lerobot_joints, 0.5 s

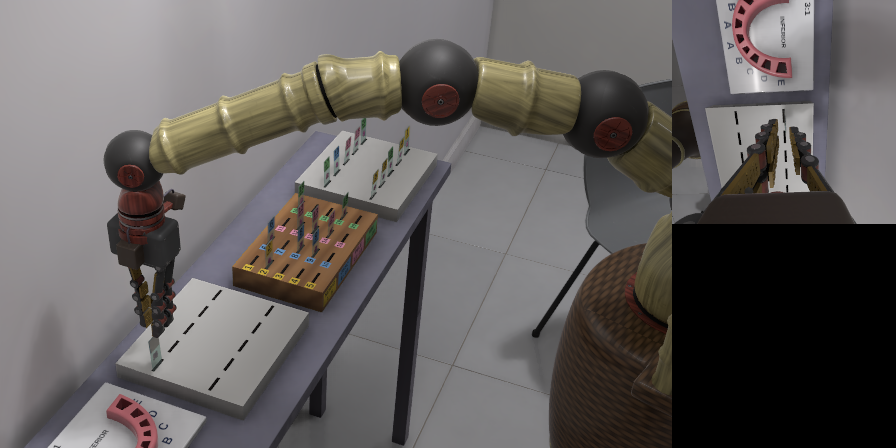R joints -42 56 13 44 -1 67 -66, 637 540 126, 0 -2 -100, 95 31 0, 16. Torso joints 282. Base. Camera -285 1226 1083, 53 -63 -57, -76 -65 3
{"j1.pos": -41.8, "j2.pos": 55.6, "j3.pos": 12.9, "j4.pos": 44.3, "j5.pos": -0.8, "j6.pos": 67.4, "j7.pos": -65.7, "grip.pos": 12, "t1.pos": 281.7, "forward.pos": 0.0, "left.pos": 0.0, "turn_left.pos": 0.0}

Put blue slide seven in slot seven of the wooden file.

{"j1.pos": -42.1, "j2.pos": 56.0, "j3.pos": 12.8, "j4.pos": 44.0, "j5.pos": -0.5, "j6.pos": 67.0, "j7.pos": -65.5, "grip.pos": 12, "t1.pos": 281.8, "forward.pos": 0.0, "left.pos": 0.0, "turn_left.pos": 0.0}
